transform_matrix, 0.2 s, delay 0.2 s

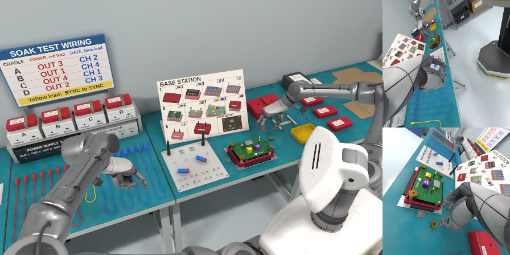R 606 -423 75, 0 -1 -100, 53 85 0, 29, tips 15 27 134, 26 72 135, 7 73 135, -11 45 64. L 512 321 231, 0 15 -99, -6 99 15, 0, tips 27 -85 102, 31 -119 131, 6 -44 70, -11 -41 63. Base. Camera -113 455 998, 65 -40 -65, -54 -84 -1
right matrix: -0.849 0.529 0.003 0.606 0.529 0.849 -0.007 -0.423 -0.006 -0.005 -1.000 0.075; gripper: 0.029; thumb: 0.015 0.027 0.134; index: 0.026 0.072 0.135; middle: 0.007 0.073 0.135; ring: -0.011 0.045 0.064
left matrix: -0.998 -0.065 0.001 0.512 -0.064 0.987 0.145 0.321 -0.011 0.145 -0.989 0.231; gripper: 0.000; thumb: 0.027 -0.085 0.102; index: 0.031 -0.119 0.131; middle: 0.006 -0.044 0.070; ring: -0.011 -0.041 0.063
base: 0.000 0.000 0.000

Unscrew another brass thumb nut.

right matrix: -0.540 0.841 -0.001 0.616 0.841 0.540 -0.009 -0.364 -0.007 -0.006 -1.000 0.102; gripper: 0.031; thumb: 0.014 0.026 0.134; index: 0.026 0.074 0.135; middle: 0.007 0.075 0.135; ring: -0.011 0.044 0.070
left matrix: -0.998 -0.065 0.001 0.512 -0.064 0.987 0.146 0.321 -0.010 0.145 -0.989 0.231; thumb: 0.027 -0.085 0.103; middle: 0.006 -0.043 0.070; ring: -0.010 -0.040 0.064
